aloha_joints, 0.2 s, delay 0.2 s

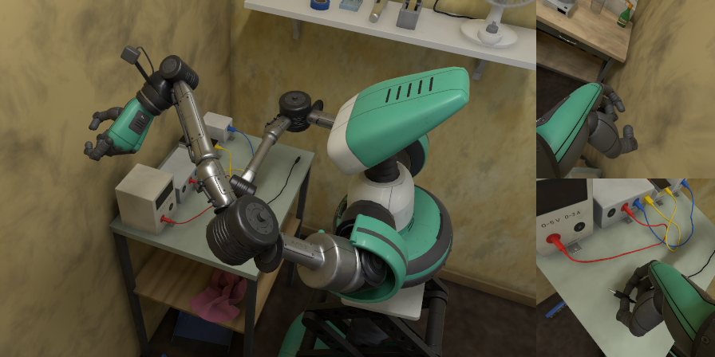R joints 96 18 -96 106 -115 99 -20, 459 21 847, 10 33 -94, 40 -88 -26, 0, tips 18 36 106, 19 56 108, 6 45 63, -10 43 56, -22 41 51. L joints 142 34 -99 79 -114 106 -11, 625 260 1294, 88 7 -46, 27 -88 39, 14, tips 17 -27 107, 17 -67 108, 6 -44 74, -10 -40 66, -22 -39 60. Torso joints 202. Base. Camera 69 861 1901, 21 -70 -68, -94 -34 6
[2.478, 0.586, -1.732, 1.386, -1.986, 1.858, -0.188, 0.14, 0.017, -0.027, 0.107, 0.017, -0.067, 0.108, 0.006, -0.044, 0.074, -0.010, -0.040, 0.066, -0.022, -0.039, 0.060, 1.680, 0.309, -1.683, 1.848, -2.009, 1.731, -0.351, 0.00, 0.018, 0.036, 0.106, 0.019, 0.056, 0.108, 0.006, 0.045, 0.063, -0.010, 0.043, 0.056, -0.022, 0.041, 0.051, 0.202, 0.000, 0.000, 0.000]

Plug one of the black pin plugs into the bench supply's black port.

[2.478, 0.587, -1.732, 1.386, -1.986, 1.858, -0.188, 0.15, 0.017, -0.027, 0.106, 0.017, -0.067, 0.108, 0.006, -0.044, 0.074, -0.010, -0.040, 0.066, -0.021, -0.039, 0.059, 1.633, 0.275, -1.612, 1.596, -1.917, 1.756, -0.192, 0.00, 0.019, 0.045, 0.102, 0.021, 0.048, 0.103, 0.006, 0.045, 0.063, -0.010, 0.043, 0.056, -0.021, 0.041, 0.051, 0.202, 0.000, 0.000, 0.000]
